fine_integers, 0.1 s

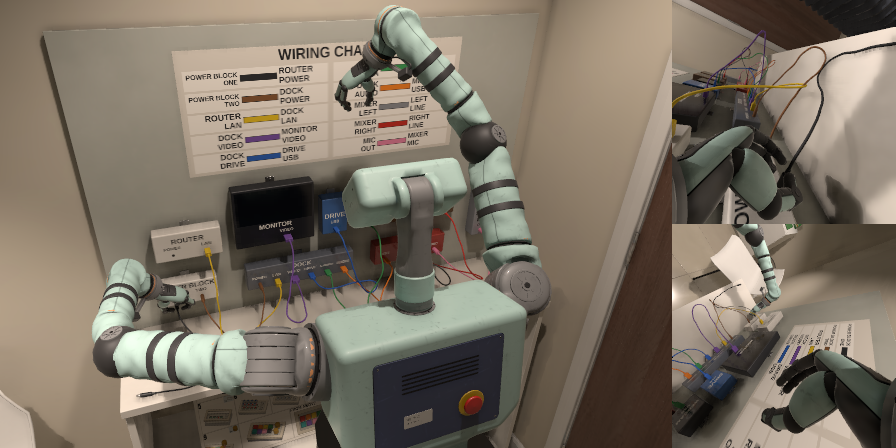R 525 -80 620, 45 -30 -84, 28 94 -19, 31, tips 13 17 105, 17 61 105, 4 61 105. L 601 384 92, 41 0 -91, -1 100 -1, 6, tips 15 -26 90, 15 -53 91, 5 -36 62. Base. Camera -511 346 921, 82 -30 -48, -34 -94 1
52509,-8016,62023,3026,25935,-3452,3074,1278,1742,10474,1741,6081,10536,358,6071,10502,60071,38394,9225,-141,27184,-51,613,1452,-2596,9032,1519,-5315,9146,491,-3625,6201,0,0,0

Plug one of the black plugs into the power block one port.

52489,-8010,62037,3029,25933,-3438,3074,1296,1675,10401,1752,6117,10577,360,6073,10498,59996,38577,9139,-126,27230,17,571,1461,-2602,9033,1496,-5343,9192,486,-3648,6228,2,0,1
